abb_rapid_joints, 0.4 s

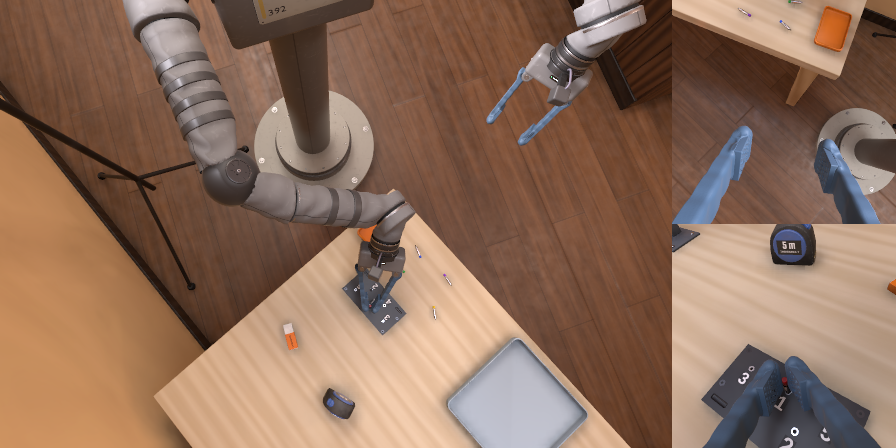R joints 82 1 -116 70 68 -96 -35, 701 -45 44, 69 -37 -62, -47 -88 0, 5. L joints 42 78 -27 124 129 -102 18, 441 328 246, 24 -34 -91, -82 -57 0, 60. Camera 637 -111 1053, -14 5 -99, 32 95 0
T_ROB_R: MoveAbsJ [81.8,1.3,-116.0,70.3,67.6,-95.6,-34.6], vmax, fine, tool0;
T_ROB_R: g_MoveTo 4.5;
T_ROB_L: MoveAbsJ [42.5,77.6,-26.9,123.6,128.8,-102.0,18.4], vmax, fine, tool0;
T_ROB_L: g_MoveTo 60.0;

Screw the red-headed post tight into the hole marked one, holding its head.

T_ROB_R: MoveAbsJ [77.3,-9.8,-112.1,48.2,78.4,-106.7,-27.7], vmax, fine, tool0;
T_ROB_R: g_MoveTo 16.5;
T_ROB_L: MoveAbsJ [42.4,77.6,-26.8,123.5,128.8,-101.8,18.2], vmax, fine, tool0;
